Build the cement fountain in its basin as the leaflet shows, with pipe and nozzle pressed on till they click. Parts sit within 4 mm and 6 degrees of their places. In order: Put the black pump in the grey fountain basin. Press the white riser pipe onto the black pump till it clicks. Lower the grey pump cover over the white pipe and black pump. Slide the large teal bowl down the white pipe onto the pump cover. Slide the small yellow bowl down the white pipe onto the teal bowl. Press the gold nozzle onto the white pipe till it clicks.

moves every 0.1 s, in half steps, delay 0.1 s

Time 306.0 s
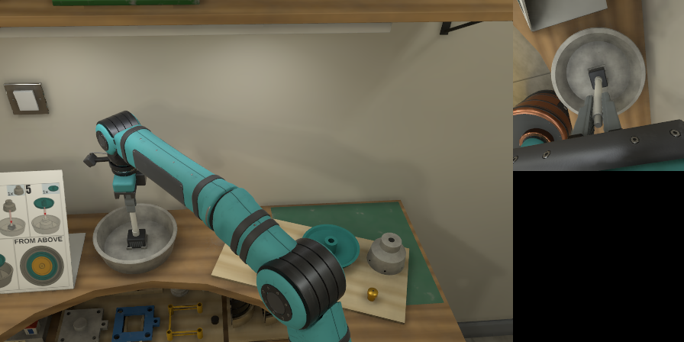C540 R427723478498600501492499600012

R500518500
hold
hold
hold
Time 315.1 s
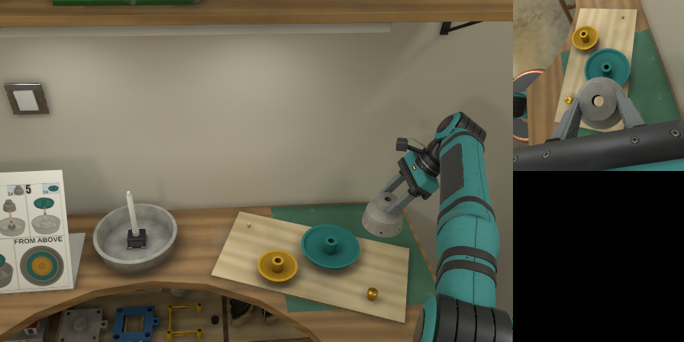C540 R582703469446584496492500600051

R381402503
R373416503
R366430505
R360442505
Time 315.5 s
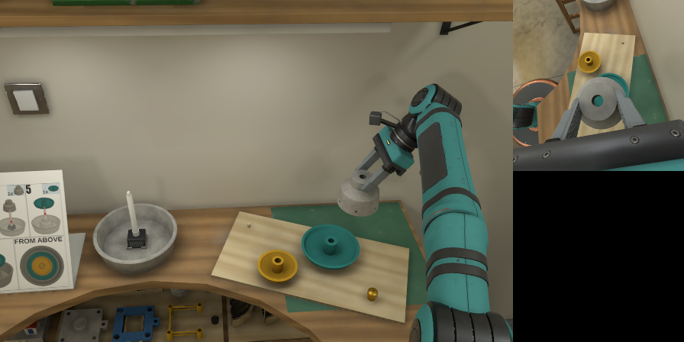C540 R564688470446584496492500600051

R354452505
R352462505
R350472503
R349480505
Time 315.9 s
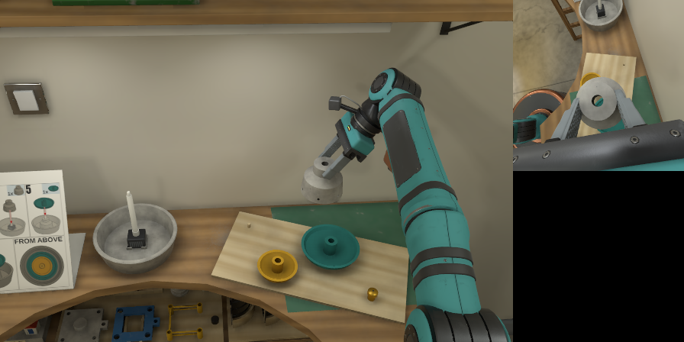C540 R540681471446584496492500600051

R349486505
R347492506
R349498505
R347500506
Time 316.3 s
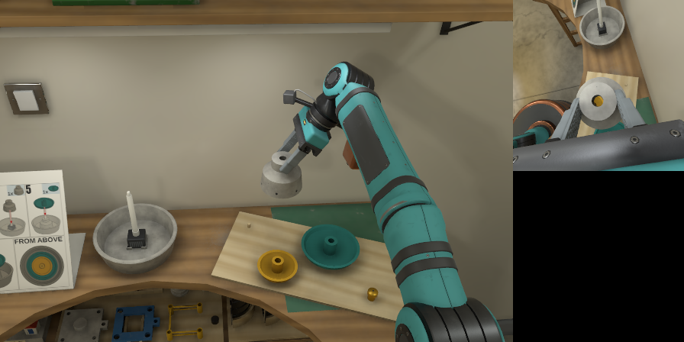C540 R516679473446584496492500600051

R349500505
R349502505
R349504505
R349504505
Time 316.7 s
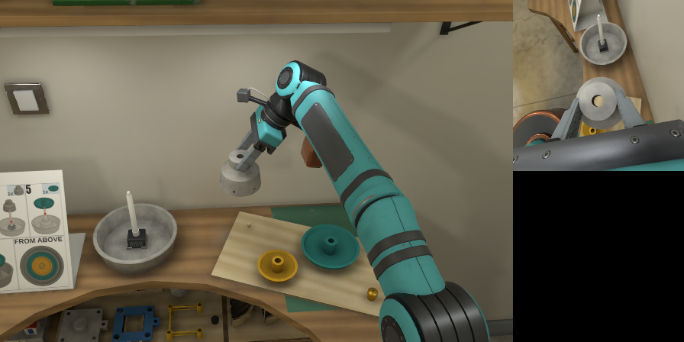C540 R492680475446584496492500600051

R349504505
R349504505
R349504505
R347504506
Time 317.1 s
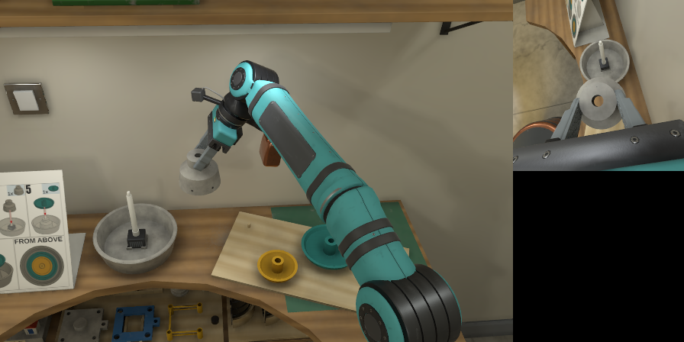C540 R467681476446584496492500600051

R347504506
R347504506
R352512505
R360520505
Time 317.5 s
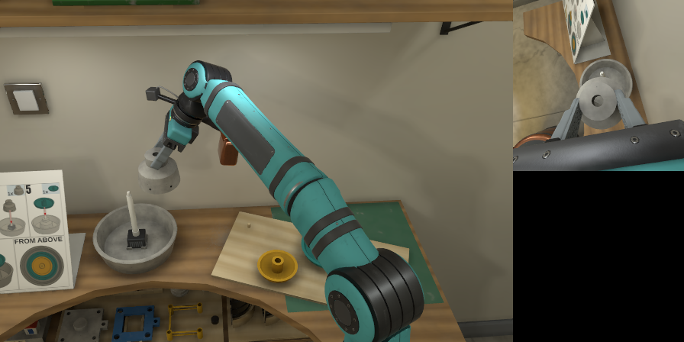C540 R443682477446584496492500600051

R393534503
R431538502
R469530500
hold
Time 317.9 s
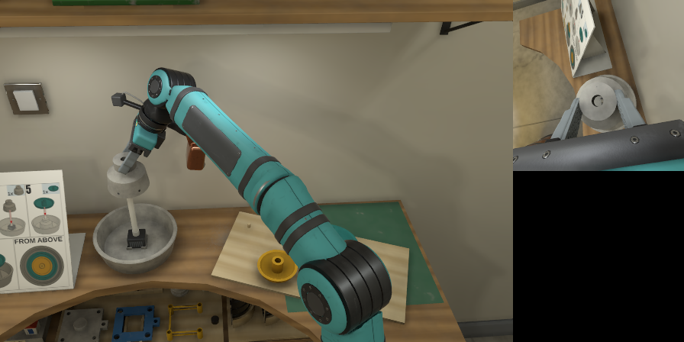C540 R426687478445584496492500600051

hold
hold
hold
hold
hold
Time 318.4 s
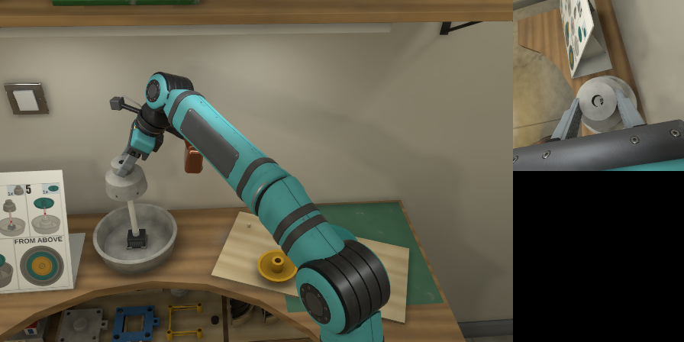C540 R425689479445584496492500600051

hold
R503494497
R504494496
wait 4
R501508499
R501524499
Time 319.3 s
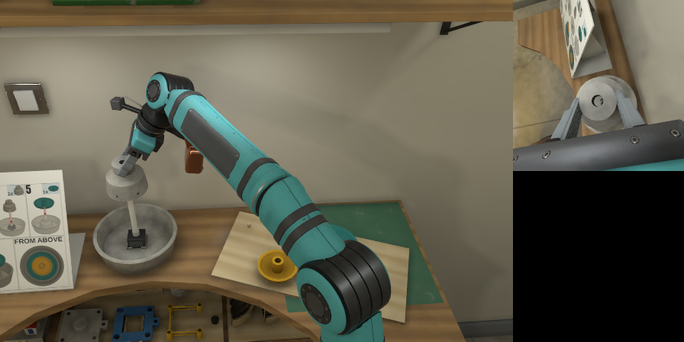C540 R425689478445584496492500600051

R501546499
R503562497
R503572497
R503580497
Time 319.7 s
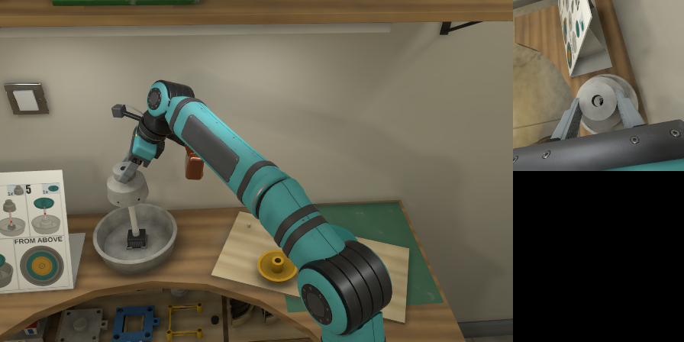C540 R425696479445584496492500600051

R503582497
R503584497
R503584497
R503584497
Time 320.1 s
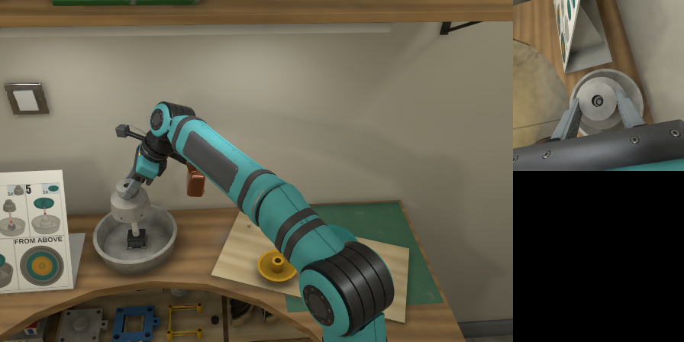C540 R425709479445583496492500600051

R503584497
R503582497
R503582500
R503580500
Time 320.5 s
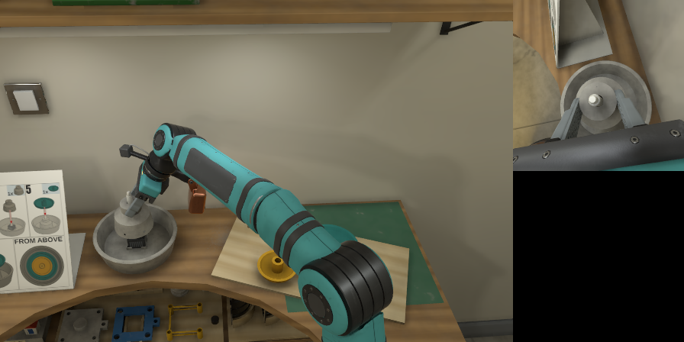C540 R425724479445583496492500600051

R503570497
R503556497
R503538497
R501522499
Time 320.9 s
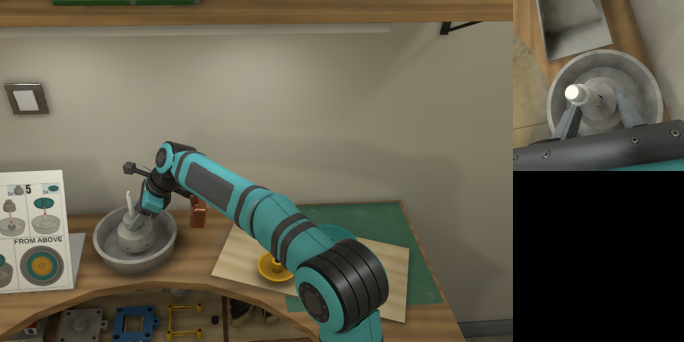C540 R426736479445584496492500600051

hold
hold
R503498497
hold
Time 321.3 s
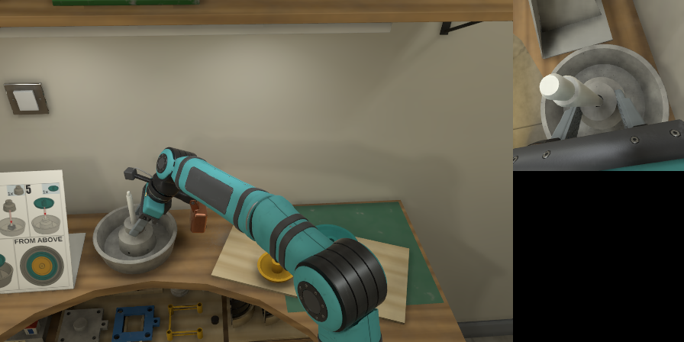C540 R426740479445584496492500600051

hold
R501496499
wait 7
R501494499500500500524
R501496499
hold
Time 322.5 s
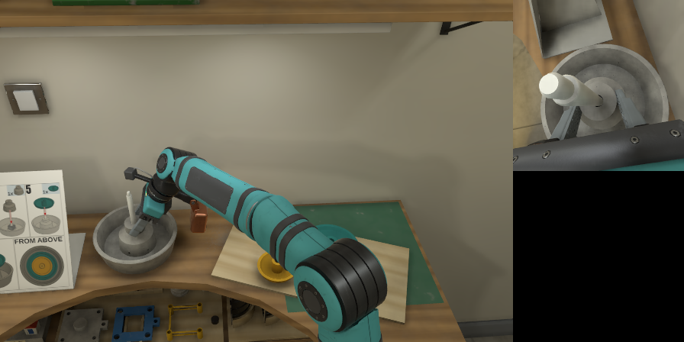C540 R426739479445584496492500600063

hold
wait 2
R516478499
R531454500
R557424503500500497500
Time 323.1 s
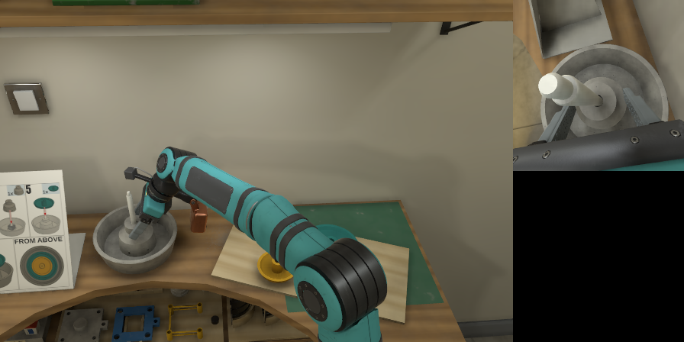C540 R426739479445584495492500600075

R578408501501500493500
R603422501501500490500
R626446498503500486500
R641474494503500483500
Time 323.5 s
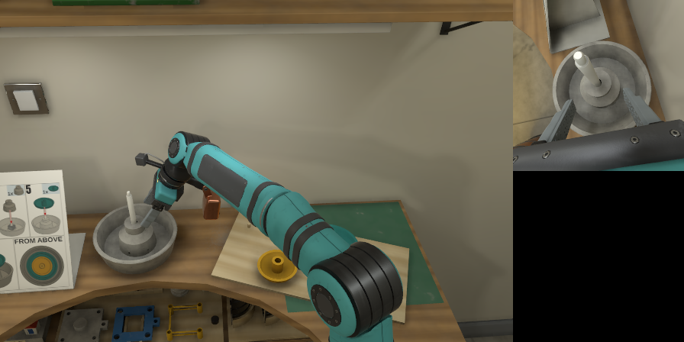C540 R437727479448585496492500600075

R648494493503500480486
R650502491503500480500
R651508493501500479500
R651508493501500479500
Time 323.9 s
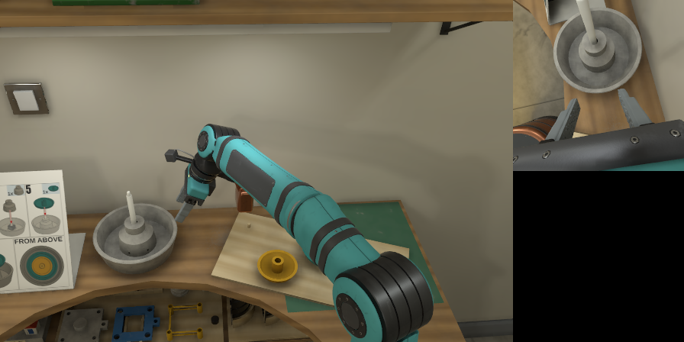C540 R459725478456590497492499600061

R651508493501500479500
R651508493501500479500
R651508493503500480500
R653508491501500479500
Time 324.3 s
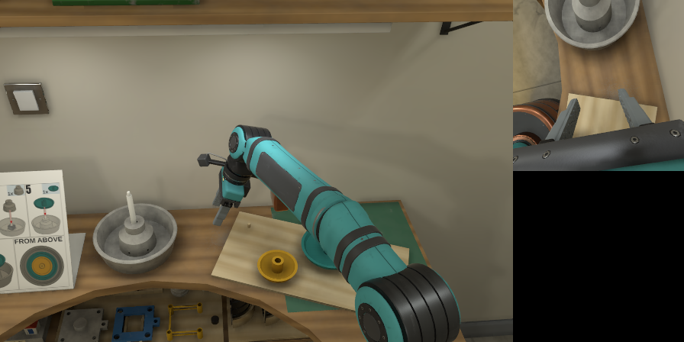C540 R483726477466594497492500600061

R653508491503500480500
R653508491501500479500
R651508493501500479500
R651508493501500479500
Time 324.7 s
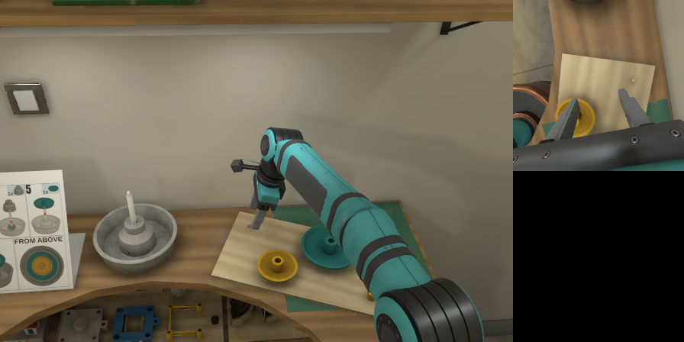C540 R507728476476597498492500600061

R653508494501500479500
R653508491504500479500
R651512493504500479500
R646526493503500480500
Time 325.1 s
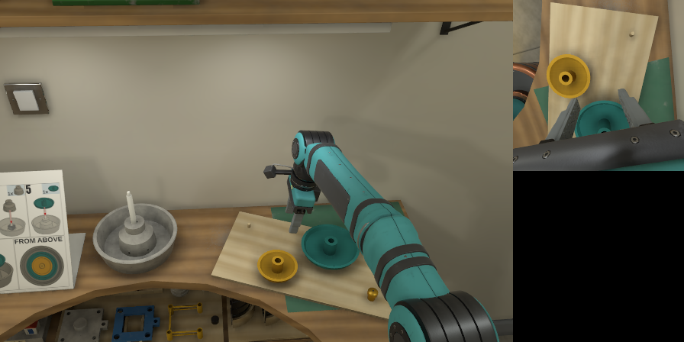C540 R531729475486599499492500600061

R632540493501500479500
R598550495500500483500
R561550496501500487500
R530536499
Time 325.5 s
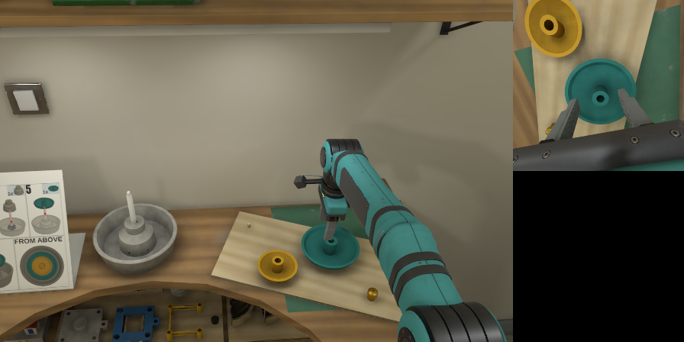C540 R552734473496600500492500600061

R513520499501500496500
hold
hold
hold
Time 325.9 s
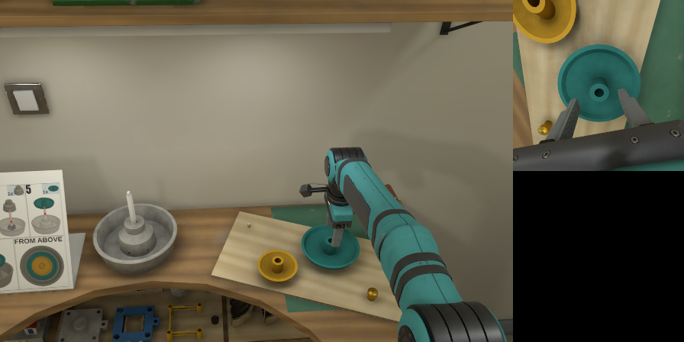C540 R556739473500600500492500600061

hold
hold
R499498499
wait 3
R501510499
